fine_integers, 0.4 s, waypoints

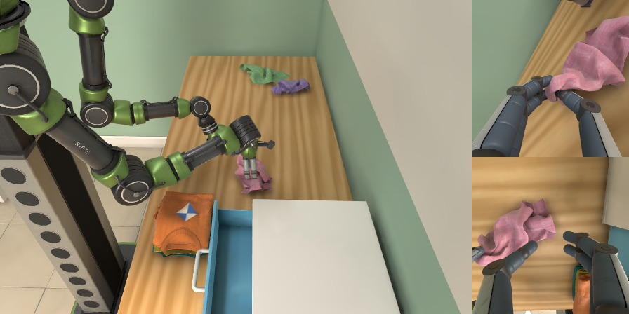R 519 105 898, 10 0 -99, 0 -100 0, 40, tips 0 -29 145, 12 28 147, -12 28 146. L 500 248 872, 89 -5 -45, -42 -46 -78, 0, tips 0 7 145, 12 -3 148, -12 -2 147. Base. Camera 505 -779 1765, -3 74 -67, 100 3 -1
51888,10456,89825,-31365,-3,-1599,3988,0,-2901,14545,1151,2790,14693,-1151,2805,14632,49957,24830,87238,-19608,12341,-12380,0,0,743,14539,1151,-271,14754,-1152,-203,14717,0,0,0

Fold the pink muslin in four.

51904,10473,89819,-31363,-3,-1600,3985,0,-2875,14540,1152,2831,14635,-1151,2898,14659,49267,27302,87098,-18984,12703,-11811,50,0,-1678,13169,1152,1806,13578,-1151,1766,13612,1,-2,0
